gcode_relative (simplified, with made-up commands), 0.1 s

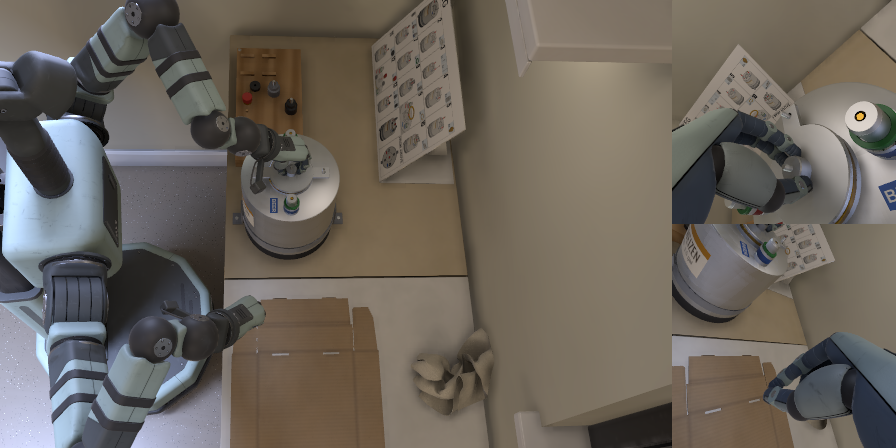R 360 -265 1047, 0 0 -100, 83 56 0, 0, tips 13 37 104, 14 46 105, 5 37 57, -8 35 50. L 487 54 1019, 1 4 -100, -97 -22 -1, 17, tips 13 -24 104, 20 -53 105, 5 -54 106, -8 -36 47. Base. Camera 372 -599 2264, 14 38 -91, 99 -14 9

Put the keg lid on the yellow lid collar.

T1 G91 G1 X0.0 Y0.0 Z0.0 A0.0 B0.0 C0.0 S0.4
T2 G91 G1 X0.0 Y0.4 Z0.0 A0.0 B0.0 C0.2 S18.3
T2 M100 (thumb) 0.0 1.5 0.0
T2 M100 (index) 0.0 -1.1 0.1
T2 M100 (middle) -0.1 -1.1 0.0
